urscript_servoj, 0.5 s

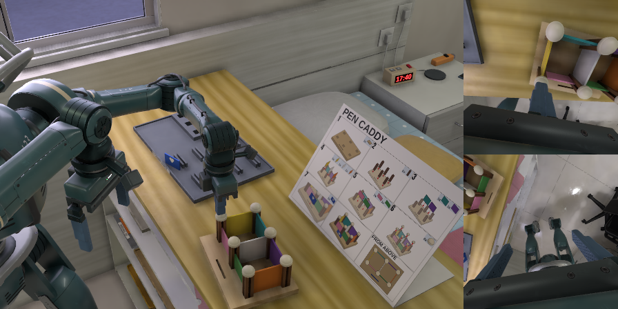R joints 125 21 -89 100 -56 97 -98, 351 -27 332, 0 0 -100, 0 -100 0, 110. L joints 73 59 -68 108 84 -100 89, 437 283 121, 0 0 -100, 67 -74 0, 0. Torso joints 410. Base. Camera 799 -563 980, -29 74 -60, 93 37 1
servoj([2.1764, 0.3586, -1.5541, 1.7505, -0.9689, 1.6851, -1.7086]) # right
rq_move(0) # right
servoj([1.2693, 1.0312, -1.1781, 1.8861, 1.4627, -1.7396, 1.5495]) # left
rq_move(255) # left
set_torso([0.410])
set_base([0.000, 0.000, 0.0000])

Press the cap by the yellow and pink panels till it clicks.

servoj([2.1735, 0.3519, -1.5566, 1.7388, -0.9706, 1.6874, -1.7141]) # right
servoj([1.2329, 1.0317, -1.1923, 1.8785, 1.4340, -1.7012, 1.5394]) # left
set_base([0.000, 0.000, 0.0004])
